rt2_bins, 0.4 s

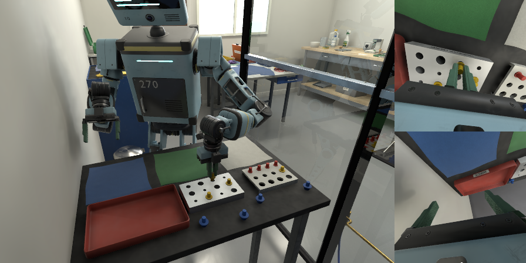R 433 -141 200, 63 22 -75, -33 94 -1, 110. L 419 301 65, -1 1 -100, -50 87 1, 12. Base. Camera 1164 374 629, -88 -15 -45, -17 99 -2

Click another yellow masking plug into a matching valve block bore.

0 128 128 128 128 128 128 0 128 129 126 128 128 128 236 128 128 128
